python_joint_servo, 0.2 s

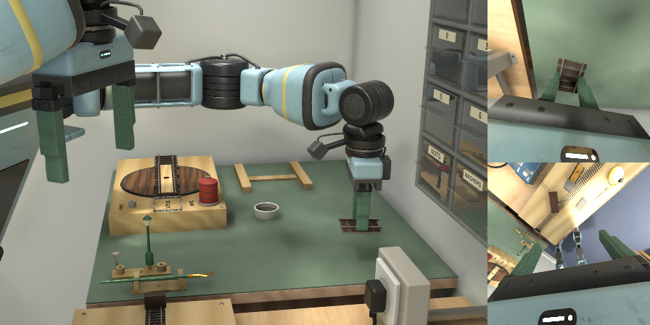R joints 135 25 -67 102 -69 115 -95, 422 -95 1119, 0 0 -100, 0 -100 0, 110. L joints 117 48 -86 70 87 -91 42, 613 399 877, 0 1 -100, -35 94 0, 35. Torso joints 365. Base. Camera 815 -621 1316, -37 88 -31, 92 38 0
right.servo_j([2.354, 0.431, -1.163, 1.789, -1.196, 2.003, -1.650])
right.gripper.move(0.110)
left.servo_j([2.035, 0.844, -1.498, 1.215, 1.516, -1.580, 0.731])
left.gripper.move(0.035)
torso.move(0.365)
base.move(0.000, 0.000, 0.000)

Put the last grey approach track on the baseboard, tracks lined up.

left.servo_j([2.049, 0.896, -1.485, 1.311, 1.522, -1.607, 0.643])
left.gripper.move(0.029)
